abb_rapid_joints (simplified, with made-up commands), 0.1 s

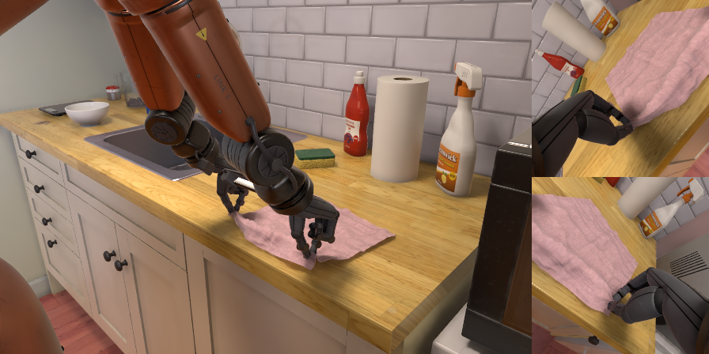R joints -40 66 -31 99 32 -8 -9, 552 12 34, -1 0 -100, 100 5 -1, 0, tips 13 33 103, 14 46 104, 6 38 53, -8 36 47. L joints -26 60 -49 110 -44 -24 54, 536 218 34, -2 0 -100, -100 -6 2, 0, tips 13 -34 103, 14 -46 104, 5 -38 53, -9 -36 47. Torso joints 228. Camera 179 -418 385, 52 77 -37, 82 -57 -2
T_ROB_R: MoveAbsJ [-40.3,65.9,-30.9,99.0,31.6,-7.8,-8.6], v10, fine, tool0;
T_ROB_R: g_MoveTo 0.0;
T_ROB_R: Set_thumb [12.8,33.0,103.1];
T_ROB_R: Set_index [13.8,45.7,104.0];
T_ROB_R: Set_middle [5.8,37.7,53.2];
T_ROB_R: Set_ring [-8.4,35.8,47.3];
T_ROB_L: MoveAbsJ [-26.5,60.2,-49.1,110.1,-43.5,-24.2,54.0], v10, fine, tool0;
T_ROB_L: g_MoveTo 0.0;
T_ROB_L: Set_thumb [13.0,-33.9,103.2];
T_ROB_L: Set_index [13.8,-45.6,103.9];
T_ROB_L: Set_middle [5.3,-38.2,52.9];
T_ROB_L: Set_ring [-8.7,-35.9,46.9];
Set_torso [227.7];

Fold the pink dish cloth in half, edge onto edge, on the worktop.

T_ROB_R: MoveAbsJ [-42.2,64.9,-33.2,98.2,32.3,-4.8,-8.6], v150, fine, tool0;
T_ROB_R: g_MoveTo 0.6;
T_ROB_R: Set_thumb [13.0,37.8,101.5];
T_ROB_R: Set_index [14.6,40.8,102.3];
T_ROB_R: Set_middle [5.8,37.7,53.1];
T_ROB_R: Set_ring [-8.3,35.1,47.5];
T_ROB_L: MoveAbsJ [-26.0,56.8,-47.6,109.4,-46.7,-20.9,55.1], v150, fine, tool0;
T_ROB_L: Set_thumb [13.3,-39.0,101.4];
T_ROB_L: Set_index [14.3,-40.7,102.2];
T_ROB_L: Set_middle [5.3,-38.2,52.7];
T_ROB_L: Set_ring [-8.7,-36.3,47.0];
